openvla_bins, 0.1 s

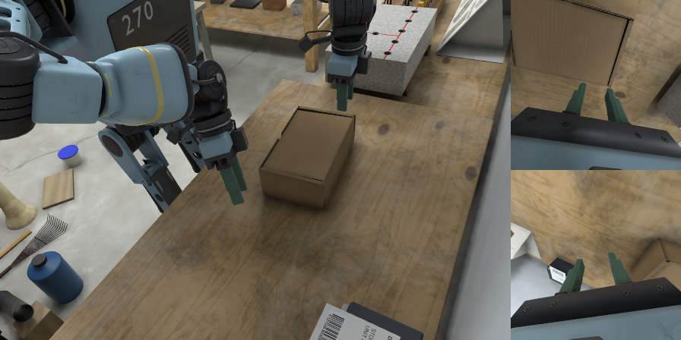R -31 39 712, 31 89 33, 8 -37 93, 45. L 198 -155 840, 12 71 70, 43 -67 60, 36. Base. Camera 658, -14 -70 -70

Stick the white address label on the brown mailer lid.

135 142 116 111 118 117 97 128 128 128 128 128 128 84 128 128 128
